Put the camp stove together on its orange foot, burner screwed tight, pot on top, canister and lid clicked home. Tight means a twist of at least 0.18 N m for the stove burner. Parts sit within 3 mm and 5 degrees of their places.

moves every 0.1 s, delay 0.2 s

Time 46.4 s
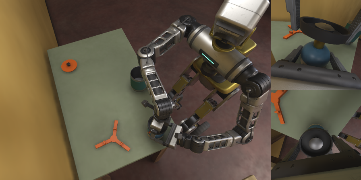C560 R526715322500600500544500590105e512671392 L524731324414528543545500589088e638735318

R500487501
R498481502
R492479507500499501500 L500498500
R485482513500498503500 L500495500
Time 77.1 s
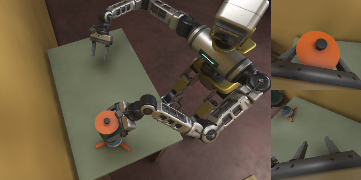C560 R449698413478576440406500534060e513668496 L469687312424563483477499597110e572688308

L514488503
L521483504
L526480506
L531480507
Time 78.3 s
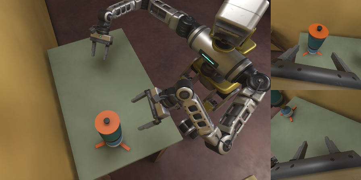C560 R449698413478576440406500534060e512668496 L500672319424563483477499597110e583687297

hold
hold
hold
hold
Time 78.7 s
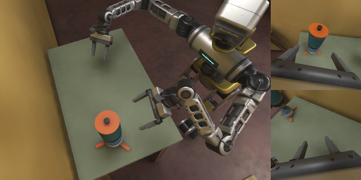C560 R449698413478576440406500534060e512668496 L501672319424563483477499597110e584686296

hold
hold
hold
hold
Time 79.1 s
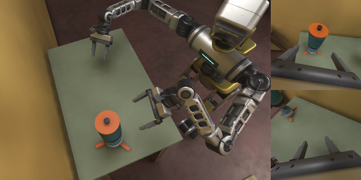C560 R449698413478576440406500534060e512668496 L501672319424563483477499597110e584686296

done
